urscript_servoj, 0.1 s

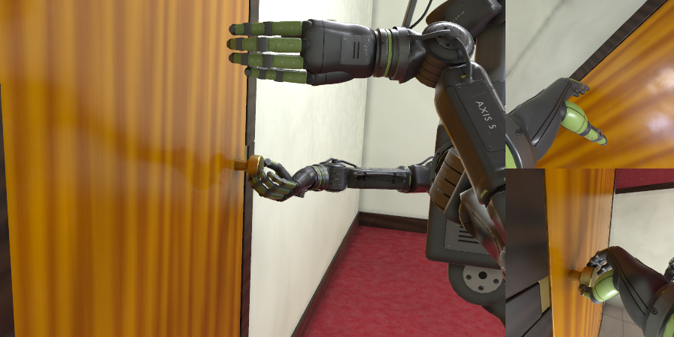R joints 10 59 -22 114 -25 25 -59, 492 -191 972, 70 42 57, -1 81 -58, 42, tips 18 23 124, 21 80 125, 4 82 126, -13 75 122, -28 77 109. L joints 109 108 -43 135 69 -74 128, 310 427 1307, 96 -29 -4, -29 -95 -7, 96, tips 15 12 123, 21 -106 124, 4 -106 125, -13 -107 122, -28 -104 102. Torso joints 331. Camera 65 1283 1357, 28 -93 -24, -96 -29 3
servoj([0.1661, 1.0266, -0.3767, 1.9826, -0.4404, 0.4321, -1.0384]) # right
rq_move(142) # right
set_thumb([0.018, 0.023, 0.124]) # right
set_index([0.021, 0.080, 0.125]) # right
set_middle([0.004, 0.082, 0.126]) # right
set_ring([-0.013, 0.075, 0.122]) # right
set_little([-0.028, 0.077, 0.109]) # right
servoj([1.9037, 1.8904, -0.7551, 2.3642, 1.2080, -1.2920, 2.2415]) # left
rq_move(0) # left
set_thumb([0.015, 0.012, 0.123]) # left
set_index([0.021, -0.106, 0.124]) # left
set_middle([0.004, -0.106, 0.125]) # left
set_ring([-0.013, -0.107, 0.122]) # left
set_little([-0.028, -0.104, 0.102]) # left
set_torso([0.331])

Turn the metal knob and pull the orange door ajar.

servoj([0.1620, 1.0383, -0.3772, 2.0024, -0.4425, 0.4293, -1.0353]) # right
rq_move(181) # right
set_thumb([0.016, 0.063, 0.107]) # right
set_index([0.020, 0.056, 0.120]) # right
set_middle([0.005, 0.067, 0.122]) # right
set_ring([-0.013, 0.073, 0.121]) # right
servoj([1.9049, 1.8941, -0.7572, 2.3638, 1.2095, -1.2884, 2.2399]) # left
